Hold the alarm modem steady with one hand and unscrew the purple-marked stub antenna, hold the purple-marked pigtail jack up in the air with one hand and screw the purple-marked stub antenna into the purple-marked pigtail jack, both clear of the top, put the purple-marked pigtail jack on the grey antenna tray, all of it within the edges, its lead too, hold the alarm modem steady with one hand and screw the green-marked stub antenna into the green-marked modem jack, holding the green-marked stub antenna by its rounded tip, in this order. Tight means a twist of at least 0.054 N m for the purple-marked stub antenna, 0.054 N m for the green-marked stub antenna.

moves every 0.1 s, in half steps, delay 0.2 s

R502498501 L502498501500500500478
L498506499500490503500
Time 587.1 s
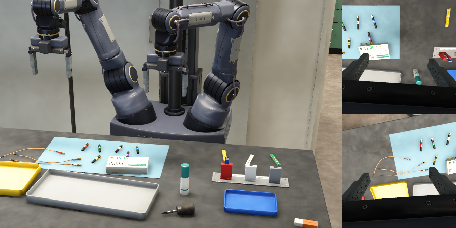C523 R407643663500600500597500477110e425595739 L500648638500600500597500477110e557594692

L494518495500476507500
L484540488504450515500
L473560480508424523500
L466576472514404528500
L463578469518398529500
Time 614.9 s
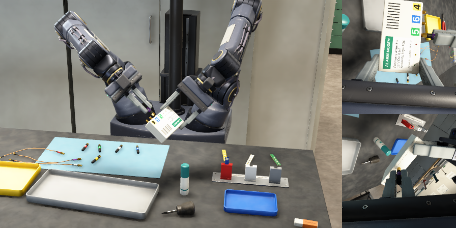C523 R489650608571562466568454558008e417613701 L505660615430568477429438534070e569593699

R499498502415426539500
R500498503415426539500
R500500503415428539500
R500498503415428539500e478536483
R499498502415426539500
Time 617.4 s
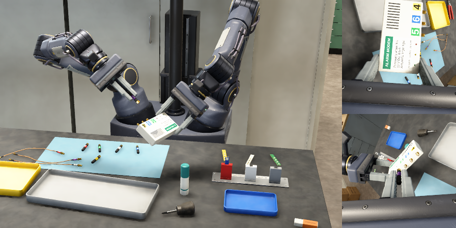C523 R472641619572558461430561463008e394631707 L499669617434574483434455560070e565595694

R408472576502518484500e446526602 L461562515468558479500
R407470577502518484500 L460562517470562480500
R411470575500516483500 L462562517473560482500
R411470575502516481500 L464564515474560485500
R411470575502516481500 L468566513478552489500
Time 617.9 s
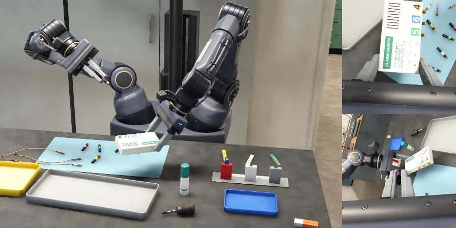C523 R448634639571547448435572475008e381638736 L488686621444583496473487595070e556599682

R411470575502516481500 L474566511484540491500
R412472574502516481500 L487558508491524496500
R421474568500512483500 L498544503496510499500
R441478551500508487500 L502530501
R460486533502506491500 L502518501
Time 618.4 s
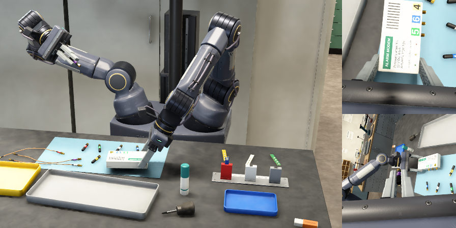C523 R424627658570536438445582485008e378647760 L482702623450587502504500600070e549605673

R482492514
hold
R503498502
L502498501
hold
hold
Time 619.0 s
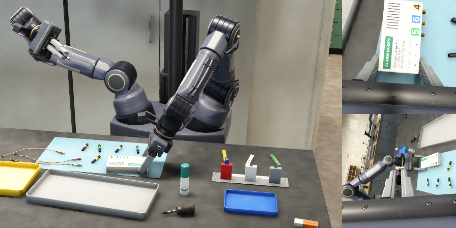C523 R419625662570534437447584487008e378650764 L482705623450587502504500600070e548606672

R504498501 L504498501
R506498499
hold
hold
hold
L502498501500500500518
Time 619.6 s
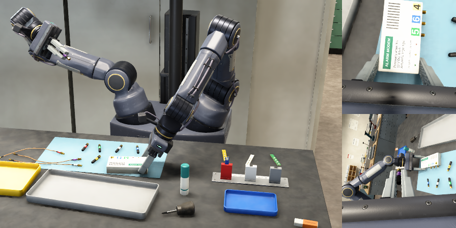C523 R419625662570534437447584487008e378649764 L482705623450587502504500600070e548606672

hold
hold
hold
R503498502
hold
hold
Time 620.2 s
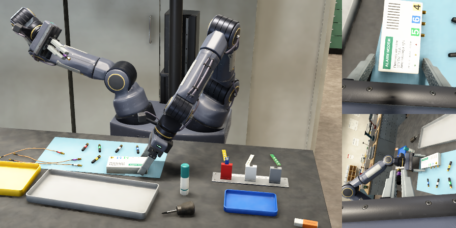C523 R419625662570534437447584487008e378649764 L482705623450587502504500600088e548606672

hold
L502474501
L502448501499502502460
L495434504493512500460
L482440507484526498460
L462462511471550496500
L448486513459572491500
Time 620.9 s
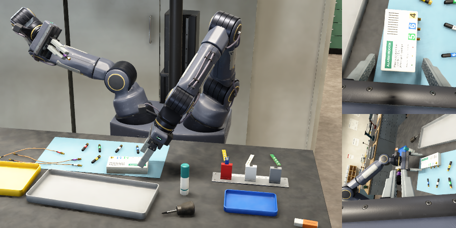C523 R419625662570534437447584487008e378649764 L481695623450587502510504599088e549602677

L437500517452586491460
L434502518452590491460
L434500518452592491466
L433500519453594489500
L433500519456596489500
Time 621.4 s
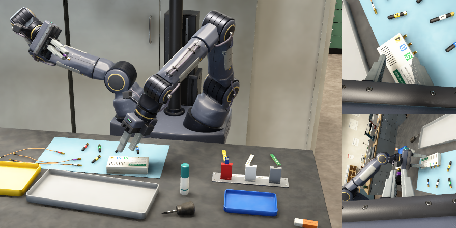C523 R419625662570534437447584487008e378649764 L465692627458591500572534561038e541605675

L431500518458596489500
L431500518458596489500
L433500519461596488500
L433498519462598487500
L434502518462600487500
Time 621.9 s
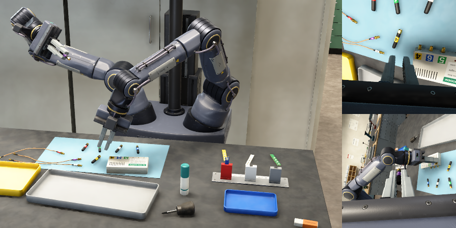C523 R419625662570534437447584487008e378649764 L446693632466594497590532469014e528611671

L436514519467596488500
L442526517471586488500
L459528511480562490500
L475522506489538494500
L490514503494518498500
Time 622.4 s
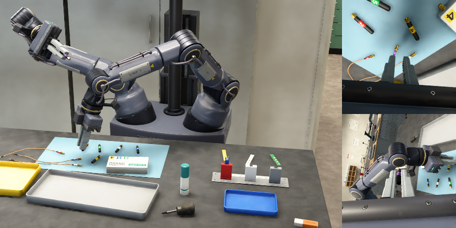C523 R419625662570534437447584487008e378649764 L429697636474596494535504406014e514622669

L499504502
hold
hold
L503504502
L503512502
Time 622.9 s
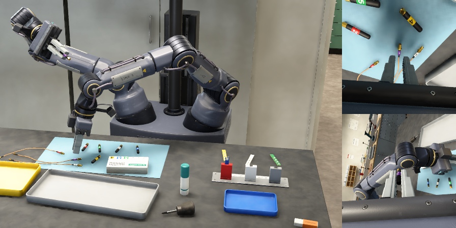C523 R419625662570534437447584487008e378649764 L427699636475597494523500403014e512624669

L502524501500498500500
L503532500
L503528500
L504518501
L502508501
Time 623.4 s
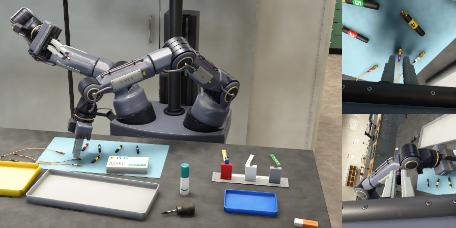C523 R419625662570534437447584487008e378649764 L427705636475597494524500403014e512625668

hold
hold
hold
L503496502502498501486
hold
L502498501500500500500
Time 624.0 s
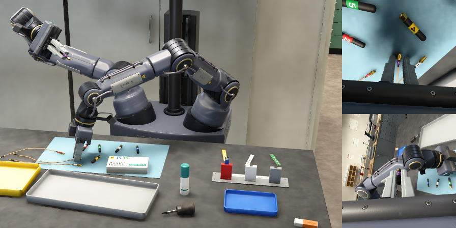C523 R419625662570534437447584487008e378649764 L427707636475597494525500403014e511626668

hold
hold
hold
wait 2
L503482502
L506458505
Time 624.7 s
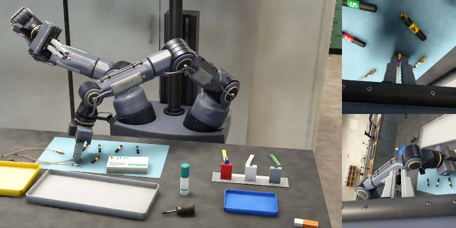C523 R419625662570534437447584487008e378649764 L427707636475597494525500403008e511626668

L508422506
L510396507
L511380508
L511376508
L512370507
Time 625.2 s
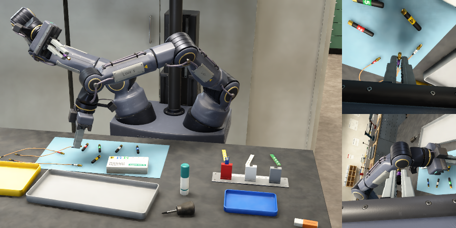C523 R419625662570534437447584487008e378649764 L428689637475597494525500403008e515619672

L514372508500496500500
L520378503502480504500
L528390499502464507500
L534422491504450511500
L537450488508436513500e539470512
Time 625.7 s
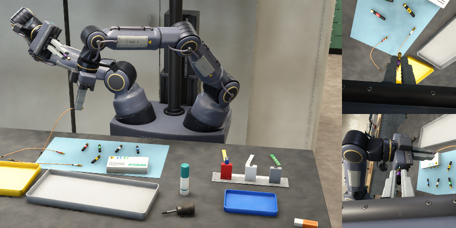C523 R419625662570534437447584487008e378649764 L432656638474596492534502406008e518612678

L538480483509432514500
L536492482508432516500
L536498482508432519500
R504498501 L536498482509432522500
R513502492497500500500 L538498483510432523500
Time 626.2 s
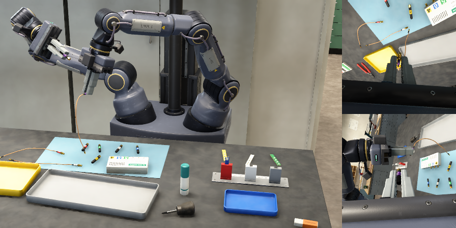C523 R419625662570534437447584487008e378649764 L441647634469593482579515441008e529603682

R528510479496500502500 L538498483512432524500
R550522460494498505500 L536496482512434527500
R569530442492496507500 L536496482512434527500
R580534430491496508500e498482446 L538496483514436528500
R585538427490496510500 L538498483514438531500
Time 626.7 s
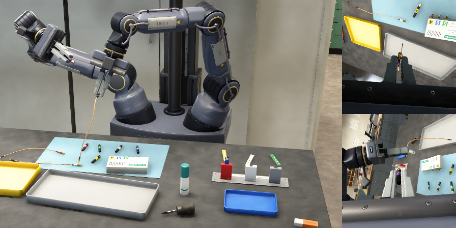C523 R427629655570533437446582483008e377649757 L450647629464588470592538500008e539597689

R585538427490496510500e498494426 L538496483513438532500
R582536431491498508500e498506416 L536496482515438534500
R568530443494498505500e503500430 L535496484516440532500
R558524453495498504500e507494445 L534496485516444532500
R537514471 L527498490511458526500
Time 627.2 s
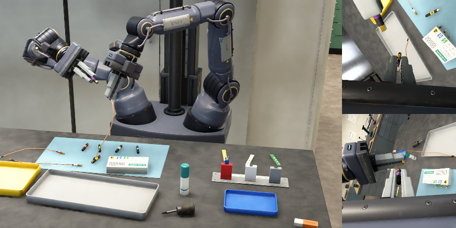C523 R447639636570534437440576475008e377647738 L459646624459582459563557553008e546593695

R522508484 L518498493507474518500
R509502494500502500500 L510498497503488510500
hold
hold
hold
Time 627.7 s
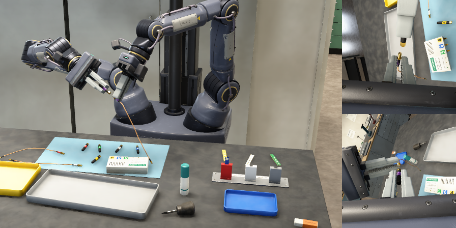C523 R454642630570533436440575474008e378645733 L464646621458578454535561571008e549592698

hold
R504500498
R509502494
R513502490500502503500
R515502486
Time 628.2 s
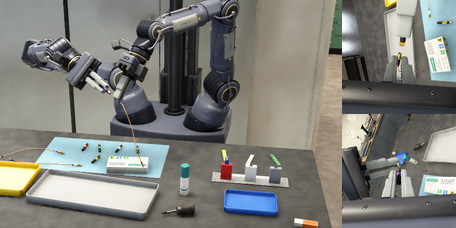C523 R455642630570533436440575474008e378645732 L464646621458578454536561571008e549592698

R516502489
R513504492
R508502496
R507500498
L502498504500500500500
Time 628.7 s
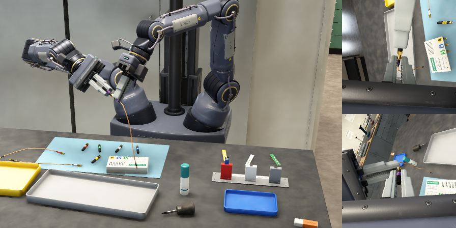C523 R457643627569534436439575474008e379643730 L464646621458578454536561571008e549592698

hold
hold
hold
R503500500534518468500
R504500501570534437500
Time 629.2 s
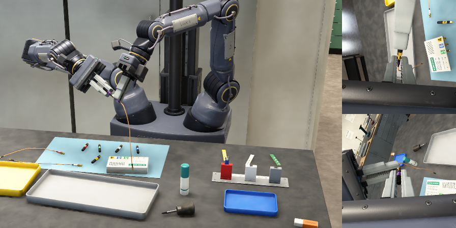C523 R458643627569534436439575474008e379643729 L464647621458578454535561571008e549592698

R503500502582542424500
R503498502586542422500
R503500502585540424500
R504498501583542423500
R504500501583542423500
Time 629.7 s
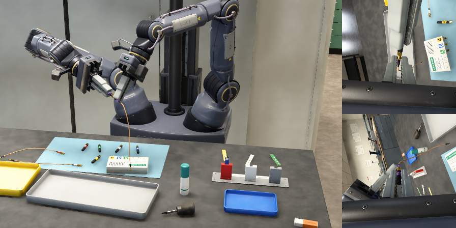C523 R458644627569534437494591542008e384631735 L464646621458578454535561571008e549592698

R504498501582542424500
R504498501582540424500
R504498501583542423500
R504498501582542424500 L500498503
R503498502585542424500
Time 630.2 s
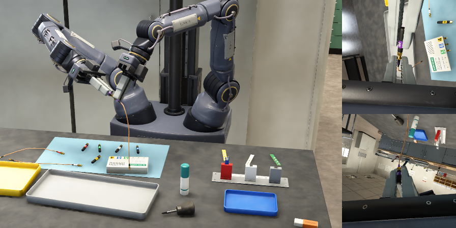C523 R458644627569534436562517576008e392619738 L464646621458578454536561571008e549592698

R503498502582540424500
R503498500583542423500
R503498500583542423500
R503498500583542423500
R502498501582542424500
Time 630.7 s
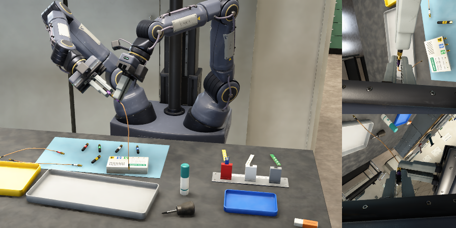C523 R458644627569534436560423524008e403608740 L464646621458578454536561571008e549592698

R502498501585544424500
R502498501585542424500
R503498500582542424500
R502498501583544423500
R502498501582542424500
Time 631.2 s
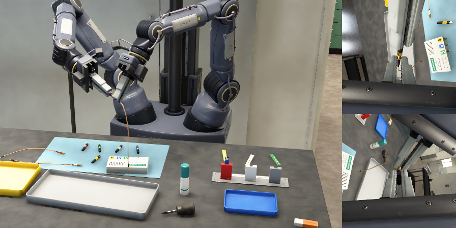C523 R458643627569534436489418444008e411602740 L464646621458578454535561571008e549592698

R502498501582542424500
R500500500585542421500 L503498502
R500500503583542423500
R500500503586542422500
R500498503585542424500
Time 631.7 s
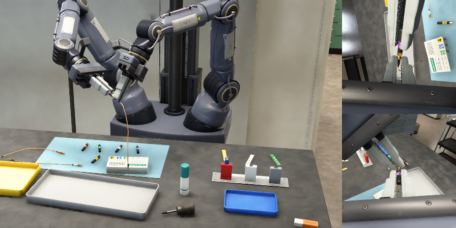C523 R458643627569534436431504428008e415600739 L464646621458578454535561571008e549592698

R500498503585542424500
R499498504585542424500
R499498504580540427500
R499498504549526455500
hold
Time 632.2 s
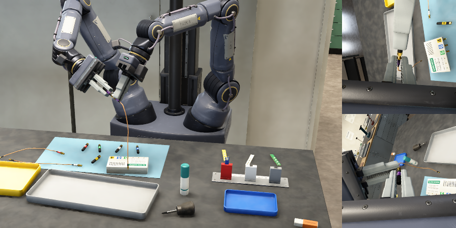C523 R457643627569534436450586492008e418598739 L463646622457578455536561571008e549592698

hold
hold
R500498503500500500510
hold
hold
R500498503499498502500
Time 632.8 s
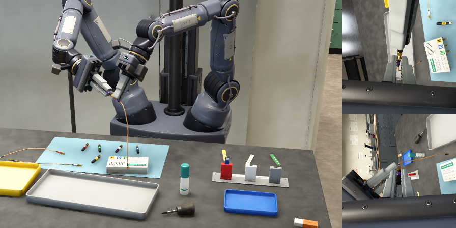C523 R457643627569534436463592509008e418598739 L463646622457578455536561571008e549592698

hold
hold
R502500501481492518500e490506500
R502500501449476547500
R502498501427464567500
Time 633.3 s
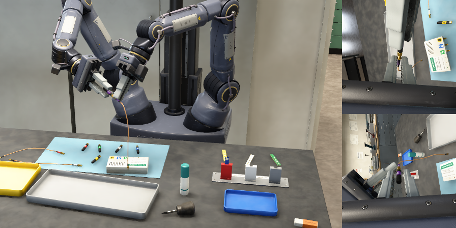C523 R457643627569534436461592507018e418598739 L464646621458578454536561571008e549592698

R504496501420460573500
R504498501418458576500
R503500502418460576500
R503498502418460576500
R503498502418460576500
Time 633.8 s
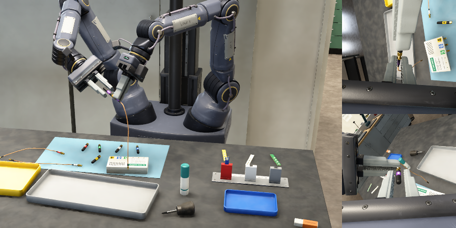C523 R457643627569534436427535441018e416600739 L464646621458578454536561571008e549592698

R502498501418460576500
R502500501419460577500e480512500
R502500501421460575500
R502498501419458574500
R503498502418458576500
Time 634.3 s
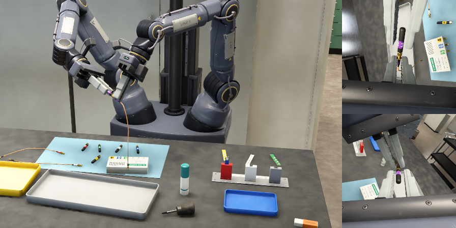C523 R457643627568535436464439429018e412602740 L464646621458578454536561571008e549592698

R503498502417458577500
R503500502417460577500
R502500501419460574500
R503500502421460575500
R503498502419460577500e464530498
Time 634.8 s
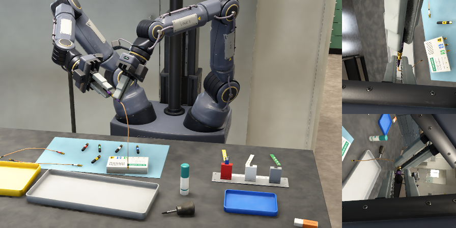C523 R458643627568534435539408493018e406606740 L464646621458578454536561571008e549592698

R503498502419460574500
R502498501418458576500
R502498501421460575500
R502498501418460576500
R502500501418460576500
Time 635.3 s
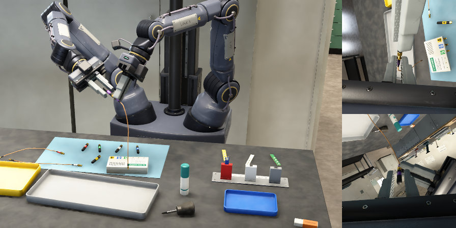C523 R458643627569534436572476565018e396614739 L464646621458578454536561571008e549593698

R504500501418460576500
R504498501418460576500
R503498502421460575500
R503498502421460575500
R503500502419460574500
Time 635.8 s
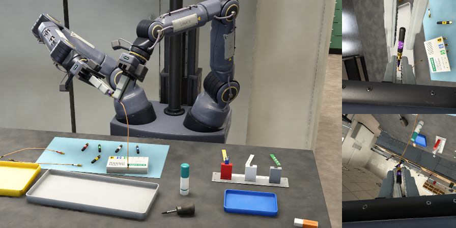C523 R458643627569534436528569566018e387626736 L464646621458578454536561571008e549593698

R503500500418460576500e474548481
R503498500418460576500
R504498501438468559500
R502498501467484530500
hold
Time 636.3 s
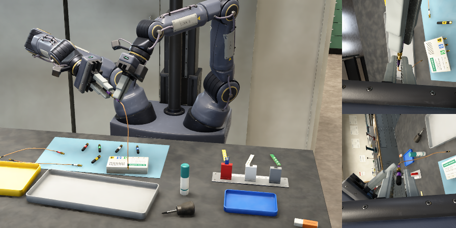C523 R458644626569534436454589499018e381638731 L464646621458578454536561571008e549592698

R503498502
hold
R503500502500500500482
hold
hold
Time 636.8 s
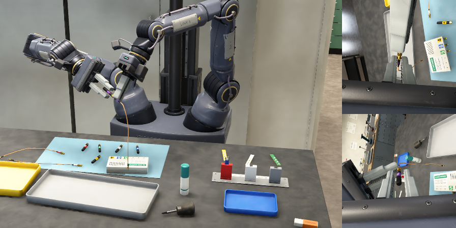C523 R458644626569534436448585490018e381639731 L464646621458578454536561571008e549592698

hold
hold
R502498501
R502498501519508484500
R503498502551524453500
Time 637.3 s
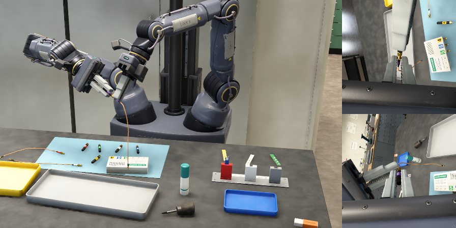C523 R458644626569534436448585490008e381639731 L464646621458578454536561571008e549592698

R503500502575538431500
R503500502582542424500e529442522
R503500502582540424500
R503500502585542424500
R503500502583540427500
